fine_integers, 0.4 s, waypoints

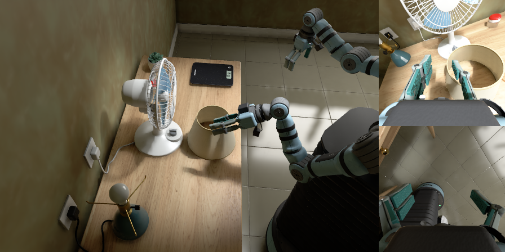R 552 -212 159, 0 0 -100, 0 -100 0, 120. L 489 351 194, 62 62 -49, 56 -78 -27, 46. Camera 0 880 1047, 50 -40 -77, -63 -78 0
55224,-21178,15871,31411,4,-13,11995,48894,35147,19365,-22649,-5383,-11689,4635

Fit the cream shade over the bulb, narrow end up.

55211,-21173,15881,31407,-1,-12,12000,51672,36756,13873,-22651,-5377,-11687,4635
